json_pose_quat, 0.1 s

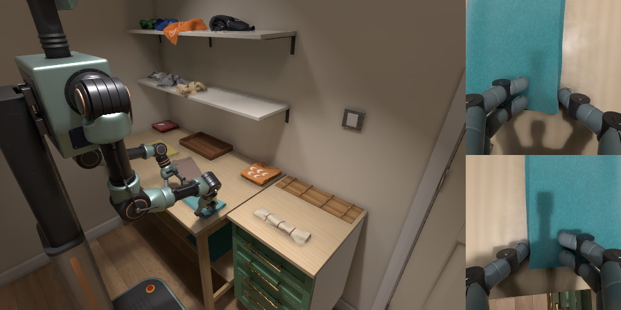R 406 -120 27, 11 39 -91, 99 2 13, 32, tips 0 -25 146, 12 24 147, -12 24 147. L 406 107 27, 12 -39 -91, -99 -2 -13, 32, tips 0 25 146, 12 -24 147, -12 -24 147. Base. Camera -109 -893 816, 59 65 -48, 73 -68 -3
{"right": {"position": [0.406, -0.120, 0.027], "rotation": [0.097, -0.676, -0.707, -0.182], "gripper": 0.032, "thumb": [0.000, -0.025, 0.146], "index": [0.012, 0.024, 0.147], "middle": [-0.012, 0.024, 0.147]}, "left": {"position": [0.406, 0.107, 0.027], "rotation": [0.096, 0.690, -0.693, 0.186], "gripper": 0.032, "thumb": [0.000, 0.025, 0.146], "index": [0.012, -0.024, 0.147], "middle": [-0.012, -0.024, 0.147]}, "base": [0.000, 0.000, 0.000]}

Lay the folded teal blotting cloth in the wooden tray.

{"right": {"position": [0.404, -0.120, 0.030], "rotation": [0.106, -0.677, -0.706, -0.179], "gripper": 0.039, "thumb": [0.000, -0.030, 0.146], "index": [0.012, 0.029, 0.147], "middle": [-0.012, 0.029, 0.147]}, "left": {"position": [0.404, 0.107, 0.030], "rotation": [0.103, 0.691, -0.692, 0.180], "gripper": 0.040, "thumb": [0.000, 0.030, 0.146], "index": [0.012, -0.029, 0.147], "middle": [-0.012, -0.029, 0.147]}}
